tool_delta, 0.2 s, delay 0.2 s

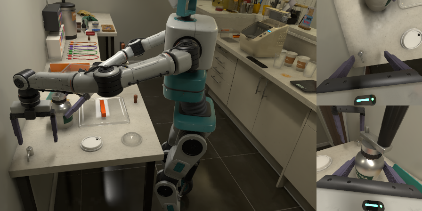R -413 647 1010, -51 46 -73, -82 0 57, 99. L -426 648 796, 0 100 0, 98 0 22, 116. Base. Camera 1521, 4 50 86, 100 -7 0

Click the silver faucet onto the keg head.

R500500500500500500490 L501499506500500499500 B500500500
